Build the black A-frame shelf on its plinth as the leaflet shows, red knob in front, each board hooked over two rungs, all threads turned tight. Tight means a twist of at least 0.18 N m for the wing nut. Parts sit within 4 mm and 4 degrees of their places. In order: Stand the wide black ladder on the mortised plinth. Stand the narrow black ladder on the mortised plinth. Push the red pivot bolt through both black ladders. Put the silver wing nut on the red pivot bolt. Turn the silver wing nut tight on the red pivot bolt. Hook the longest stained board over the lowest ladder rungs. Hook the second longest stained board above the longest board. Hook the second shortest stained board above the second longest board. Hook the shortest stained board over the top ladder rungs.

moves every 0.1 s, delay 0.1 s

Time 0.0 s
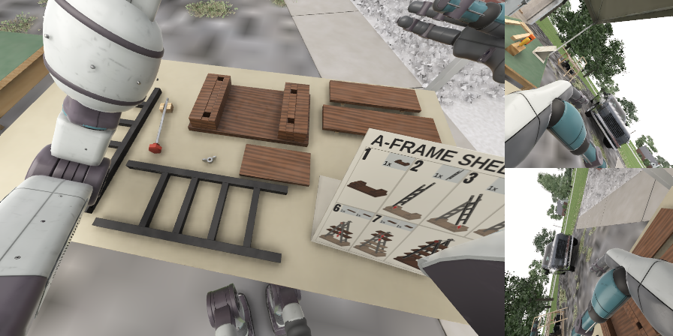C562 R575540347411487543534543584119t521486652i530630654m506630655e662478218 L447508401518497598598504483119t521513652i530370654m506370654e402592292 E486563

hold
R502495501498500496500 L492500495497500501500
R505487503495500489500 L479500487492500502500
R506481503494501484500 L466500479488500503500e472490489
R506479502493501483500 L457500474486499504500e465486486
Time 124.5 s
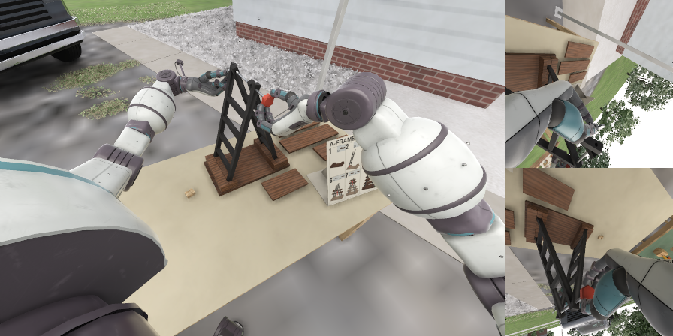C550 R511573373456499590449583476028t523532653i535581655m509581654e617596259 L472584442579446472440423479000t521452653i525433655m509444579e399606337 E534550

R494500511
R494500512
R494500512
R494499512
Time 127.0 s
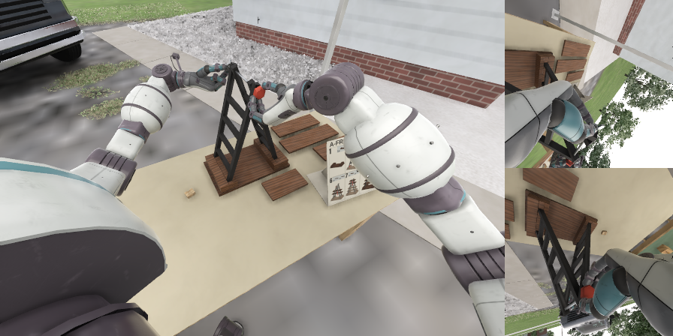C550 R506573383456499590449583476027t524534653i534580655m508581654e611595267 L472577438580446472440424475000t521452653i525433655m509444579e395607333 E534550

Rt498516496 L503500498
Rt497516495 L503500498
hold
L502500499
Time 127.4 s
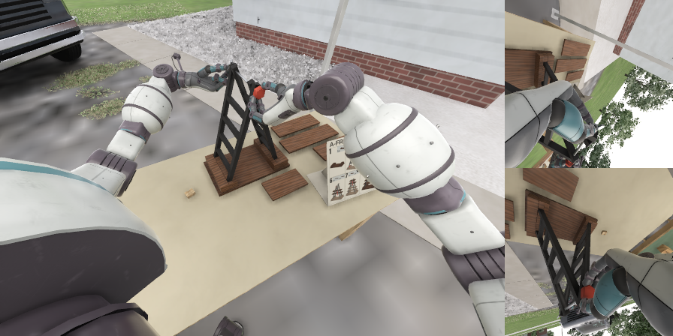C550 R506573383456499590449583476027t522534653i534580655m508582654e611595267 L474577437580446472440424475000t521452653i525433655m509444579e395607333 E534550

L502500499
L502500499
L502500498
hold
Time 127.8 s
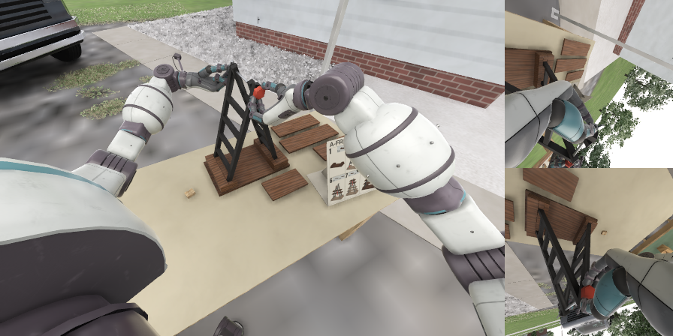C550 R506573383456499590449583476027t522534652i534580655m508582654e611595267 L474577437580446472440424475000t521452653i525433655m509444579e395608333 E534550

L501500498
L501500498
L501500498
hold
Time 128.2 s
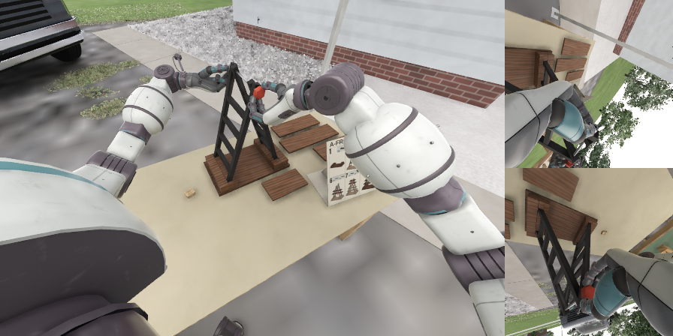C550 R506573383456499590449583476027t522534652i534580655m508582654e611595267 L475577436580446472440424475000t521452653i525433655m509444579e395608332 E534550

hold
hold
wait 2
L500499499
hold
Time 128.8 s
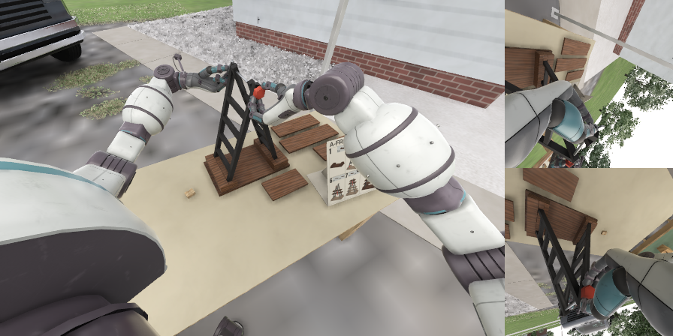C550 R506573383456499590449583476027t522534652i534580655m508582654e611595267 L475577436580446472440424475000t521452653i525433655m509444579e395608332 E534550

L500499500
hold
Lt504490497i502510496
hold
L500499500501501500500
L501499499502502501500
L501499499503503501500
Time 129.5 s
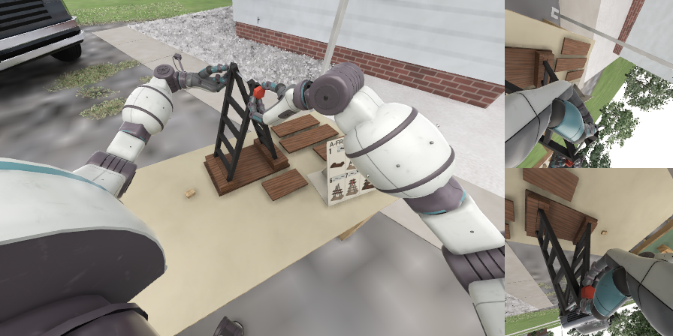C550 R506573383456499590449583476027t522534652i534580655m508582654e611595267 L475576436580447471440424475000t522452653i525433655m509444579e395607333 E534550

L502499499503502501500
L502500498499499500500
L502500497496497498500
L501501496495495497500
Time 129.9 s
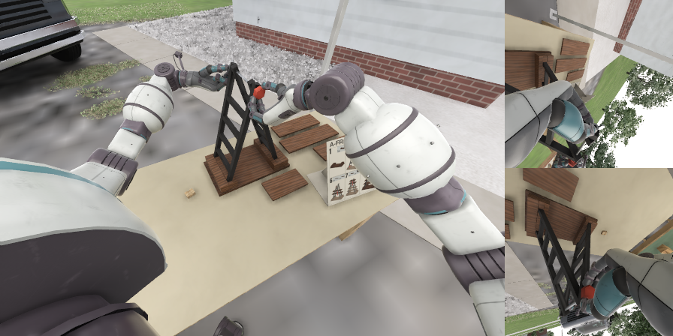C550 R506573383456499590449583476026t522534652i534580655m508582654e611595266 L475576436580447470440424475000t522452653i525433655m509444579e395608332 E534550

L501501496495495498500
L501500498499499500500
R499499500500500501500 L501499500503503501500
R499499501497500507500
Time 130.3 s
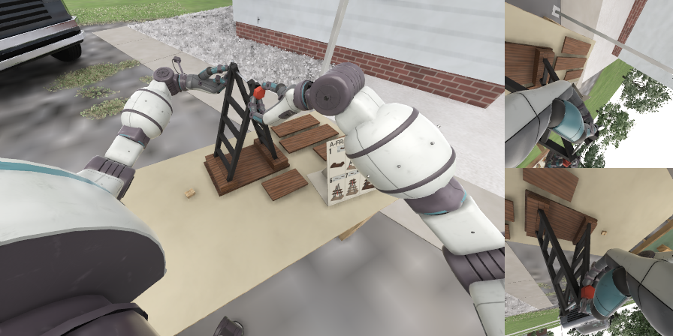C550 R506573383456499590449583476026t522534652i534580654m508582654e611595267 L475576435580445475440424475000t522452653i525433655m509444579e394609331 E534550

R499499501494500513500 L501500500501501501500
R499499500492500515500e491517495
R499498500492500516500
R498499500492500516500
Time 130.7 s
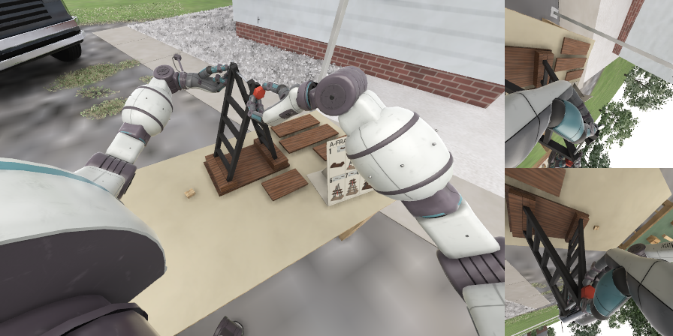C550 R506573383456500590436570469026t521534652i534580654m509582654e608601265 L475576435580446472440424475000t522453653i525433655m509444579e394609331 E534550

R499499501492500516500
R499499500492500516500
R499498500492500516500
R498498500492500516500
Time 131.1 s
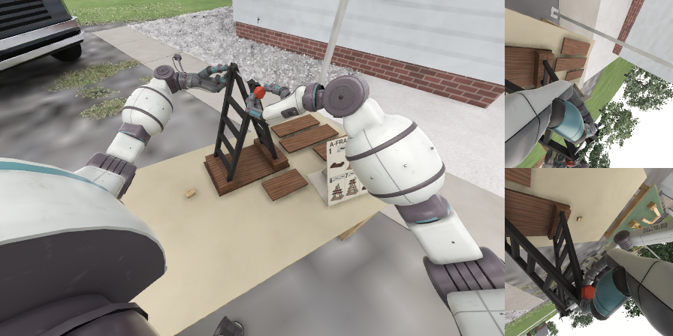C550 R506573383456501590422549461026t521534652i534580654m509582654e604608262 L475576435580446472440424475000t522453653i525433655m509444579e394609331 E534550

R498498500493500516500
R499498500493501516500
R499498500493500515500
R499498500496500510500 L501500501
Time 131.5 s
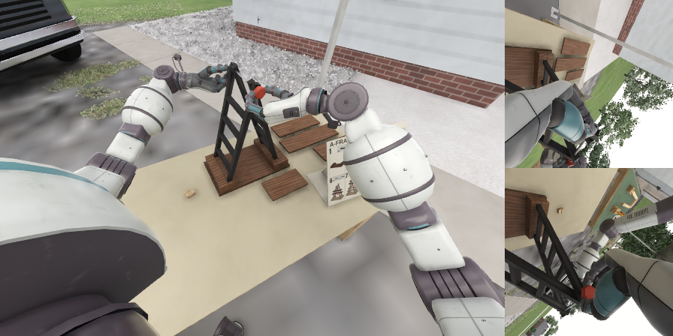C550 R506573383456501590413525457026t521534652i535580654m509582654e599615260 L475576435580446472440424475000t522453653i525433655m509444579e395609331 E534550

L500500503
R499498500500500501500 L499500503
L499500503
L499500503
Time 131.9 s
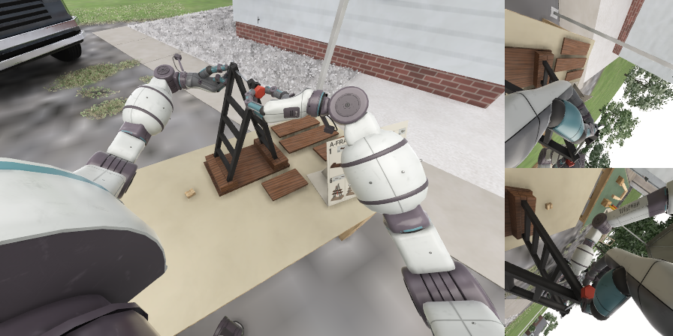C550 R506573384456501590412519457026t521534652i535580654m509582654e598616260 L475576436580446472440424475000t522453653i525433655m509444579e395608332 E534550

hold
hold
hold
L500500499t502494498i501505498
L501500498t500499500i500501500
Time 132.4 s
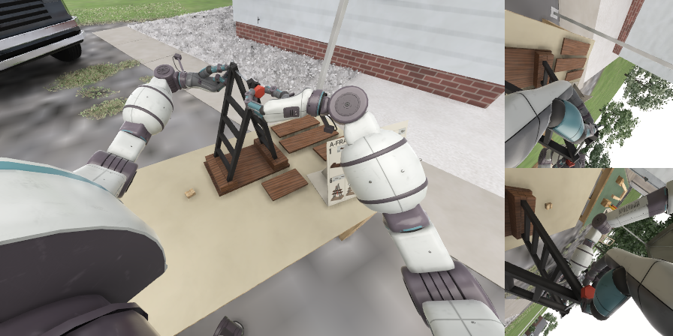C550 R506573384456501590412519457026t521534652i534580654m509582654e598616260 L475576437580446472440424475000t521453653i525433655m509444579e395608332 E534550

L501500498t500501500i500499500
hold
L500500499t500501500i500499500
L498501501i500498500
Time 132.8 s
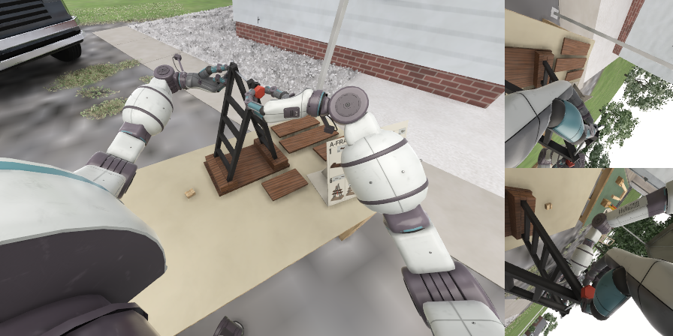C550 R506573384456501590412519457026t521534652i535580654m509582654e598616259 L475577436580446472440424475000t521455653i525432655m509444579e395608332 E534550

L492504506t500505500i499495500m500500501
L486506510502500500500t501509500i499491500m500501506
L486503511508499500500t501509500i499490500m500501505
L490499509514498499500t501505500i499493500m500501508
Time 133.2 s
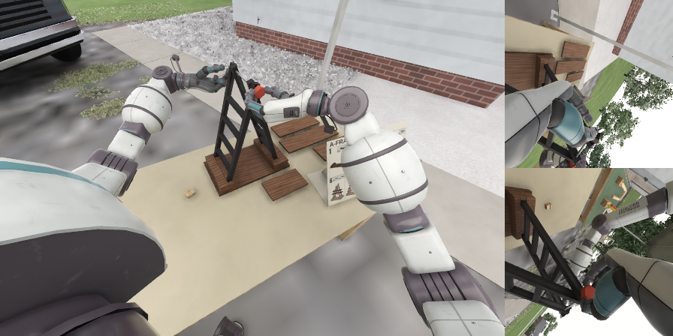C550 R506573384456501590412519456026t522534652i534580654m509582654e598616259 L470579439580448470440425471008t521463653i524423655m509445584e396607334 E534550

L495495506518497499500m500499505
L498495504519497499500m500499504
L499493503519497499500m500500503
L499493503519496499500m500500502
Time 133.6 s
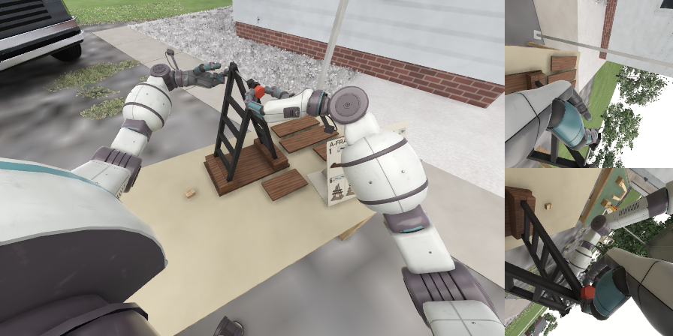C550 R506573384456501590412519456026t522534652i535580654m509582654e598616260 L469577441580456460440437450012t522465653i524420655m509445590e399606336 E534550

L498493503519496499500m500500502
L499494503518497499500m500500502e504498503
L499493503518497499500e504498503
L499492503519497499500m500501501e505500503
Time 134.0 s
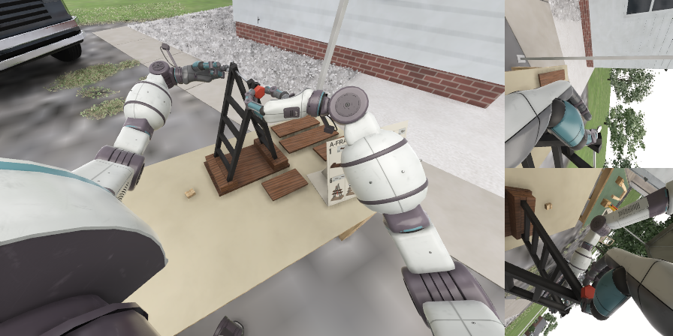C550 R506573384456501590412519456026t522534652i535580654m509582654e598616259 L468575443582467453443455432012t522465653i524420655m509445592e401606337 E534550

L499493503519497499500m500501501
L498493503518497499500
L498493502518497499500
L499493502519497498500
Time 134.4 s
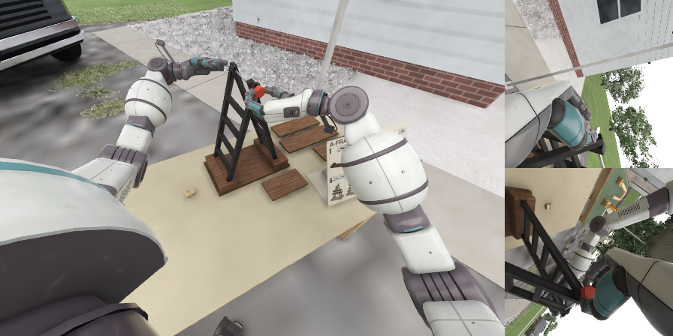C550 R506573384456501590412519456026t522534652i535580654m509582654e598616259 L468572444584480449445476420011t522465653i524420655m509446593e404606339 E534550

L499493502519497498500
R500499499 L499494502517497499500
L499496501510498500500
hold
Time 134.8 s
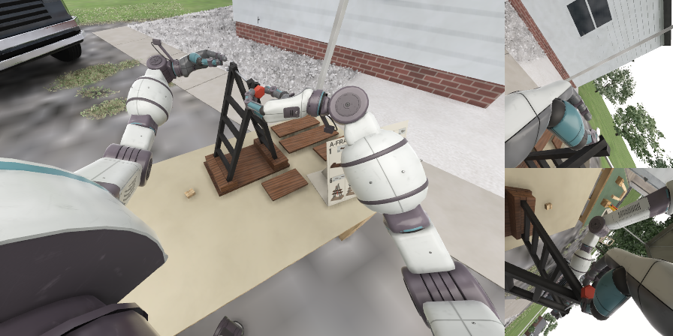C550 R506573383456501590412519456026t522534652i535580654m509582654e598616259 L467571445585490449449497414011t522465653i524420655m509446593e407606340 E534550

L500499499
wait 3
Lt505498500i499495501m500500501
Lt533484497i499470501m499499518
Lt556461482i503440491m496462556
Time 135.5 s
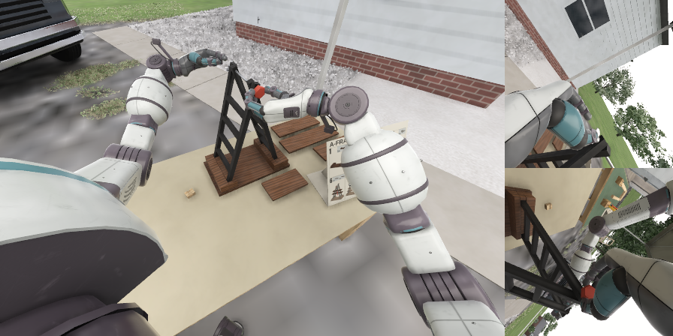C550 R506573383456501590412519456026t522534652i535580654m509582654e598616259 L467570445586490449449497414012t533461654i523410656m509446599e407606340 E534550

Lt555441462i508421472m494398551
L500499500501500500500t525433449i510440469m499377512
Lt494445455i511467476m502413479
Lt485468474
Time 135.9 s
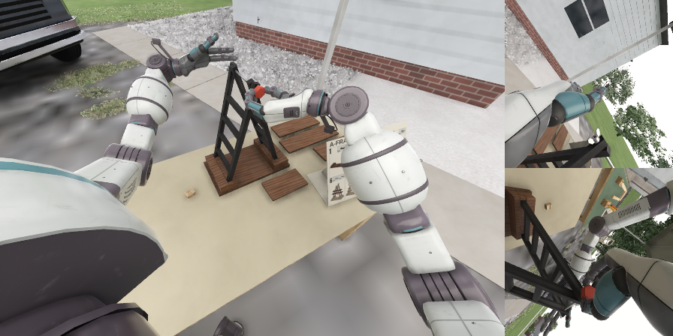C550 R506573383456501590412519456026t522534652i535580654m509582654e598616259 L467570445585491449449497414039t586386601i533328626m505324639e407606340 E534550

Lt492490493i503501501m501494495
Lt498508506i493528523m499527516
Lt493526515i489567535m499585519
Lt480542514i491597525m501617477
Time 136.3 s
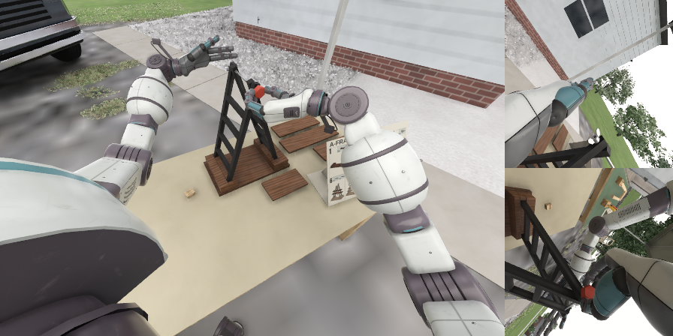C550 R506573383456501590412519456026t522534652i535580654m509582654e598616259 L467570445585491449449497414008t573385602i529356647m505356653e407606340 E534550

Lt465552503i497582507m503589444
Lt464545493i501547496m502538447
Lt478527493i501516496
Lt489512495m501501493
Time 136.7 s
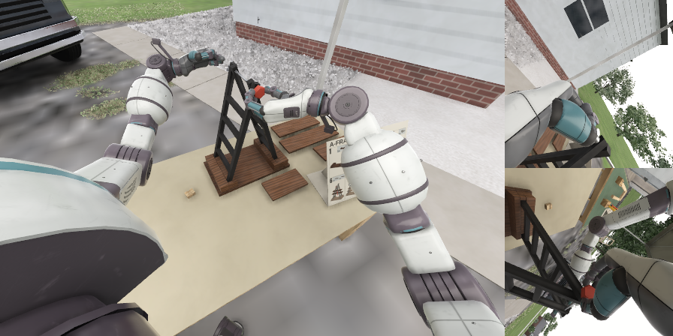C550 R506573383456501590412519456026t522534652i535580654m509582654e598616259 L467570445586491449449497414000t537442606i525437655m508446596e407606340 E534550

Lt495502497i501504499m500500497
L502500494t498502498
L507500486t498501498
L509500481
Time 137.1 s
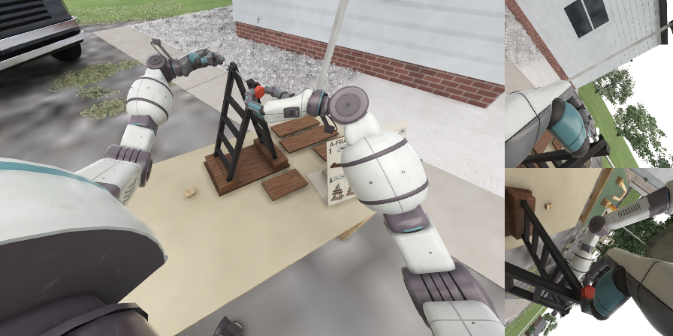C550 R506573383456501590412519456026t522534652i534580654m509582654e598616259 L469570442586491449449497414000t532446601i526439654m508446593e406608338 E534550

L509499482
L506500486t499500499
L503502490499501499500
R500499499498501504500 L500507493
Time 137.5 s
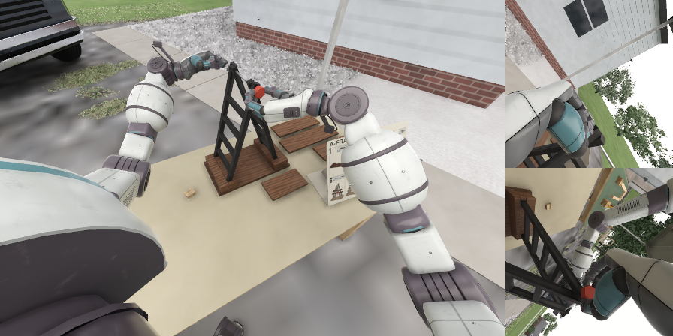C550 R506573383456501590412519456026t522534652i535580654m509582654e598616260 L471571436585491449449497414000t530446600i526440654m508446593e404613333 E534550

R500498499495501510500 L497513496
R500498500492500515500 L499518499
R500498500492500517500 L504518502
R500498500492500517500 L511515505
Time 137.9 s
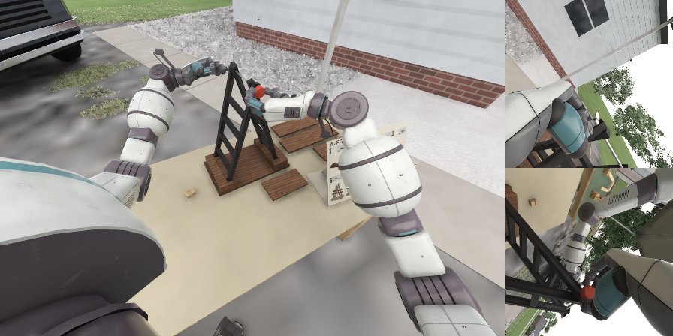C550 R506573384456502590410497456026t522534652i535580654m509582654e593621257 L472577436585490449448497415000t530446600i526441654m508446593e406615332 E534550

R500498499492500517500 L517509507i499500500
R500498499492500517500 L519501508i499499500
R500498499492501517500 L518494508
R500498499494501513500 L514486506
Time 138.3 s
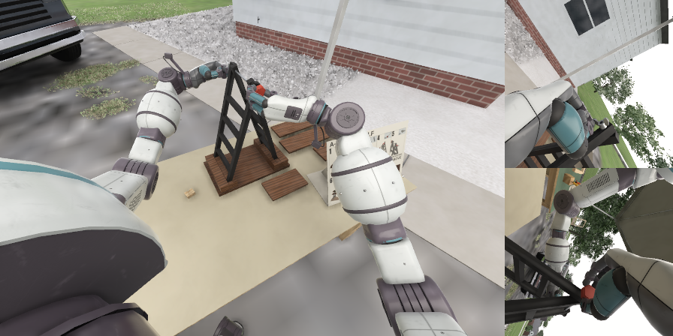C550 R506573384455502590414470458026t522534652i535580654m509582654e585629254 L479579439585490448448497415000t530446600i526441653m508446593e411615335 E534550

R500498498497500506500 L509481503i499498501
L502479499e495492503
L494479496
L488483493
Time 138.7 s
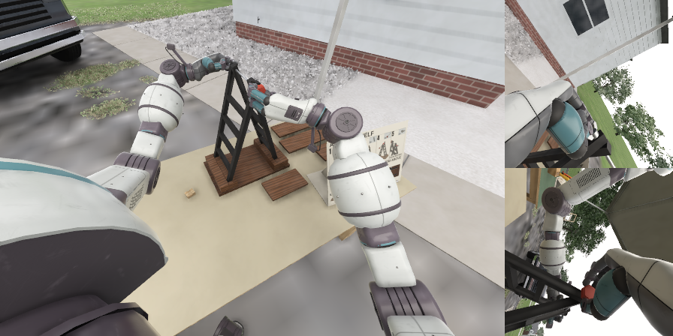C550 R506573384455502589416464459026t521534652i535579654m509582654e583630254 L480571440585490448448497415000t530446600i525438654m508446593e410612337 E534550

L483491491
L482498490
L482505491
L486513492
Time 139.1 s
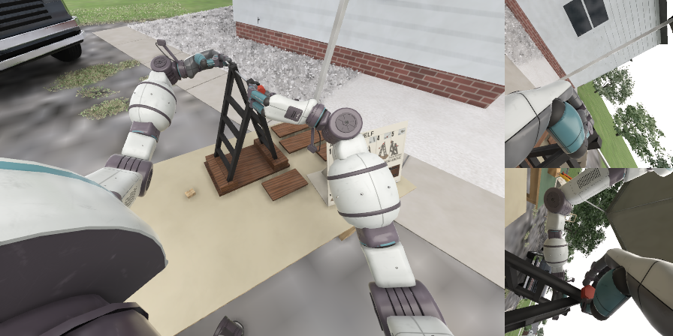C550 R506573384455502589416464459026t522534652i535579654m509582654e584630254 L473570436585490449448497414000t530446600i525437655m508446593e405613334 E534550

L491518495
L499520499i500503499
L506520502i500503499
L512516505i500503499
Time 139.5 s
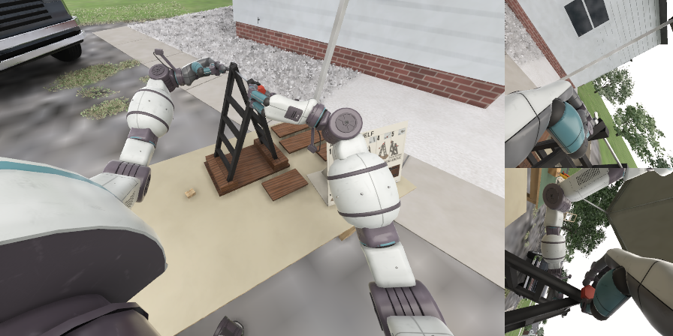C550 R506573384455502589416464459026t522534652i535579654m509582654e584630254 L472578435585490449448497414000t530446600i526442653m508446593e405616331 E534550

L517510508i500501500
L519501508
L518494508i499498501
L513486506i499498501
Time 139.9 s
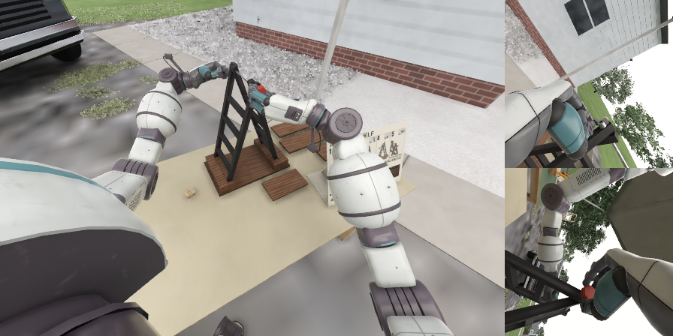C550 R506573384455502589416464459026t522533652i534579654m509582654e584630253 L479579439585490448448497415000t530446600i526443653m508446593e410615334 E534550

L508482503i499497501
L504483501
hold
L500497499
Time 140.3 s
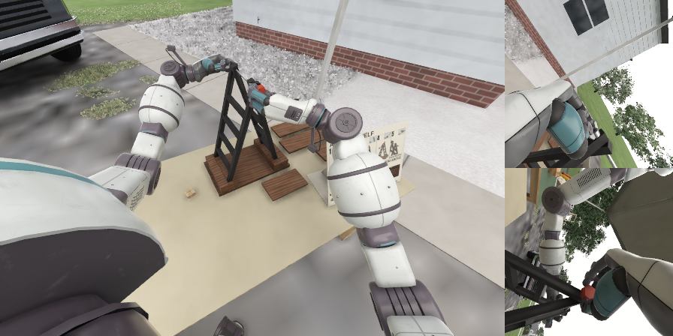C550 R506573384455502589416464459026t521534652i534579654m509582654e584630254 L481574440585490448448497415000t530446600i526439654m508446593e411613337 E534550

hold
hold
L496491498
L491483496500500501500t500499500
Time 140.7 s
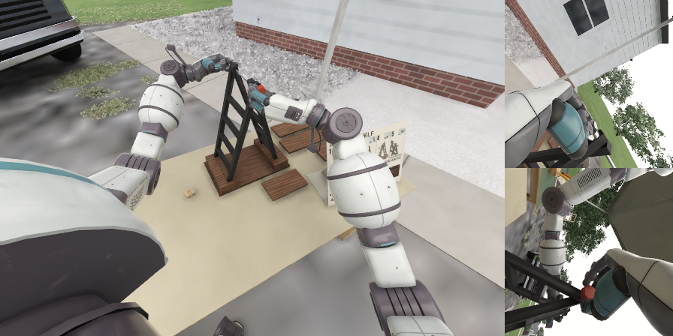C550 R506573384455502589416464459026t521534652i534579654m509582654e584630253 L480573440585490449448497415000t530446600i526439654m508446593e411613336 E534550

L486483493
L484491491i500502499
L483500490i500503499
L484506491
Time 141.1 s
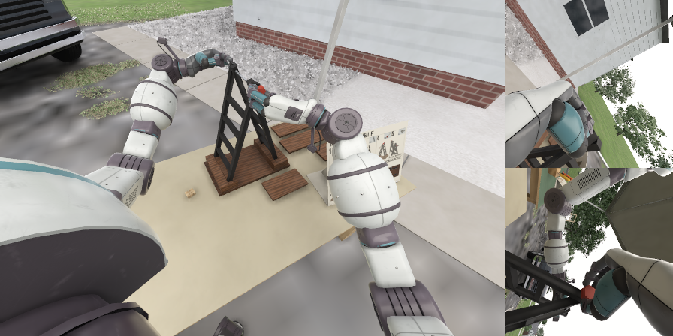C550 R506573384455502589416464459026t521534652i534579654m509582654e584630254 L474568437585491449448496414000t530445600i525437654m508446593e406612335 E534550

L488515493i500502499
L494520496i501504499
L501521500i501504499
L508519504i500502500
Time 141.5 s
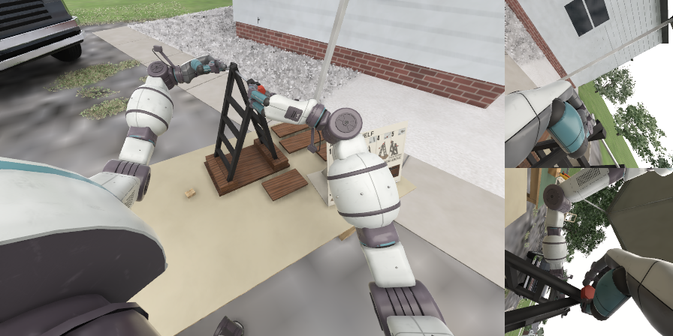C550 R506573384455502589416464459026t522533652i534579654m509582654e584630254 L471575435585491449448496414000t530445600i526441653m508446593e405615332 E534550

L515514507500500500500i500502499
L518507508
L519498508i499498501e509496509
L518491507i499496502e507493509
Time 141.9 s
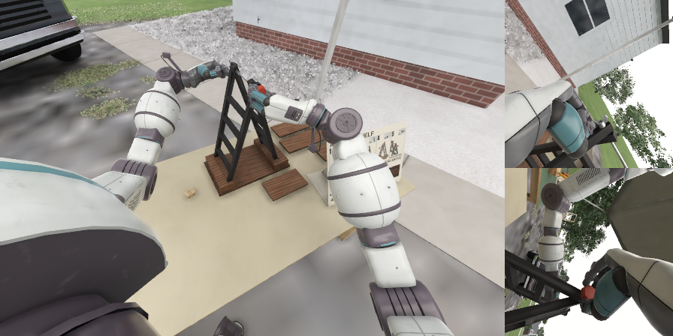C550 R506573384455502589416464459026t522533652i534579654m509582654e584630253 L477579438585490449448497415000t530445600i527446651m508446593e409615334 E534550

L514484505i499495502e505493508
L508479503i499497501
L499479499
L492480495
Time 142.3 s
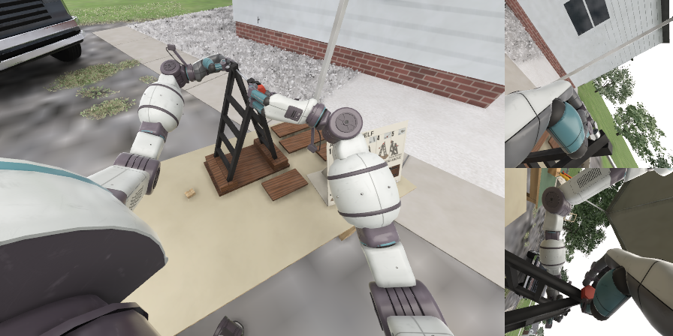C550 R506573384455502589416464459026t521533652i534579654m509582654e583630254 L481572440585491449448496415000t530446600i526439654m508446593e410612337 E534550

L486485492
L483492490i500502499
L482500490i500503499
L483507490
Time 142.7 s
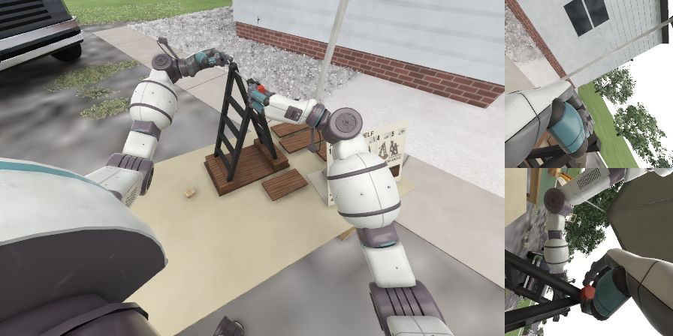C550 R506573384455502589416464459026t521533652i534579654m509582654e584630254 L475568437586491449449496414000t530445600i526439654m508446593e405612334 E534550

L488515493i500503499
L494520497
L502520501i500503499
L507518503i500502499
